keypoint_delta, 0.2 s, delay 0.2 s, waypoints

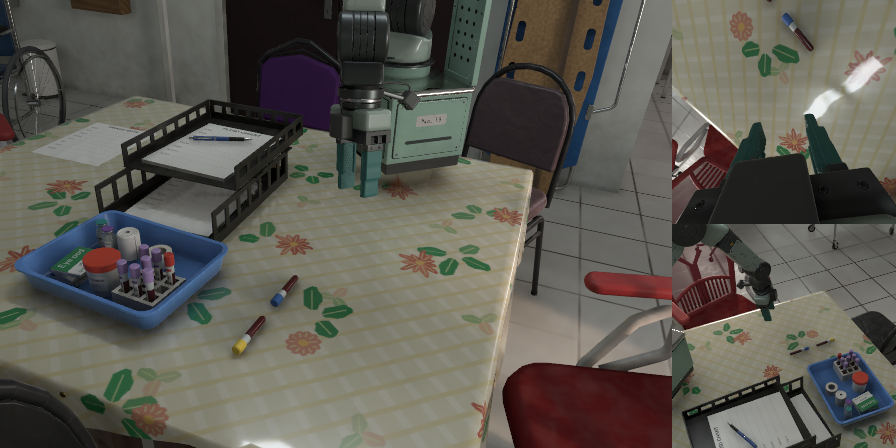R 53 384 795, 2 98 -19, -57 17 81, 50. Camera 1316, 2 50 87, 100 -5 0

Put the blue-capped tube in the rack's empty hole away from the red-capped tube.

R462559482495501503466492477
